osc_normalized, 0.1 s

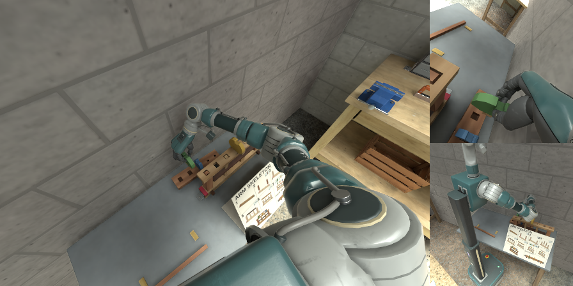R 511 -92 192, -5 -2 -100, -19 98 -1, 12, tips 15 32 124, 24 58 126, 7 59 125, -10 43 56, -22 42 51. Base. Head -27 56. Camera 118 -36 866, 50 -25 -83, -45 -89 0

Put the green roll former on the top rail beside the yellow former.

[-0.020, -0.015, 0.138, 0.000, 0.000, 0.000, 0.99, 0.000, 0.000, 0.000, 0.000, 0.000, 0.000, 0.000, 0.000, 0.000, 0.000, 0.000, 0.000, 0.000, 0.000, 0.000, 0.000, 0.000, 0.000, 0.000, 0.000]
